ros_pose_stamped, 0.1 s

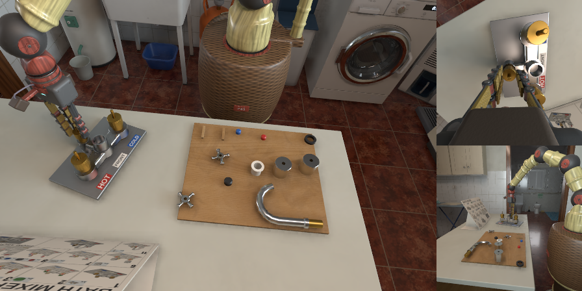R 492 -477 105, -1 1 -100, 39 92 1, 30. Camera 952 -96 686, -60 1 -80, -5 100 5
pose: {position: {x: 0.4916, y: -0.4769, z: 0.1045}, orientation: {x: -0.200, y: -0.980, z: -0.006, w: 0.004}}
gripper: {position: 0.0298}

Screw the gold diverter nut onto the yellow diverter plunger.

pose: {position: {x: 0.4917, y: -0.4774, z: 0.1006}, orientation: {x: -0.295, y: -0.956, z: -0.006, w: 0.004}}
gripper: {position: 0.0448}
